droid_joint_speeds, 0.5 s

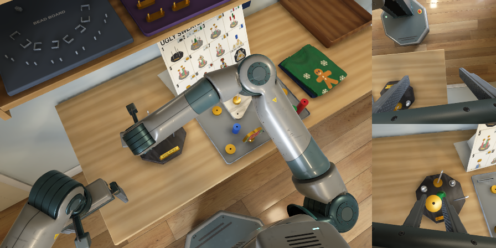R joints 118 2 -100 97 -88 89 114, 599 71 181, 42 -17 -89, -36 -93 1, 40. L joints 152 54 -115 119 -48 98 -120, 405 299 311, 0 0 -100, 0 100 0, 128. Torso joints 556. Base. Camera 204 151 1054, 36 -22 -91, -55 -84 -1

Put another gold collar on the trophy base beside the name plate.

[0.00, -0.01, 0.00, -0.01, 0.00, 0.00, 0.00, 1.00, 0.00, 0.00, 0.00, 0.00, 0.00, 0.00, 0.00, 0.00, 0.000, 0.000, 0.000, 0.000]
